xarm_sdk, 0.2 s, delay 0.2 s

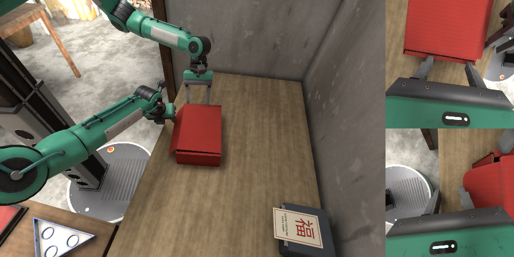R 436 25 28, 14 37 -92, 99 -2 14, 39. L 558 86 85, -1 -41 -91, -100 2 0, 70. Base. Camera 596 -500 633, -7 62 -78, 100 7 -3
right.set_servo_cartesian([436.0, 25.0, 28.1, 171.4, -21.8, 92.1])
right.set_gripper_position(303)
left.set_servo_cartesian([558.2, 85.6, 84.6, 180.0, -24.5, -91.3])
left.set_gripper_position(542)
base.move(0.0, 0.0, 0.0)

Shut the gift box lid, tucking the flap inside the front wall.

right.set_servo_cartesian([457.4, 24.4, 64.9, 163.9, -21.5, 94.9])
right.set_gripper_position(308)
left.set_servo_cartesian([558.1, 85.5, 73.8, 179.9, -23.7, -90.9])
left.set_gripper_position(540)
base.move(0.1, 0.0, 0.0)
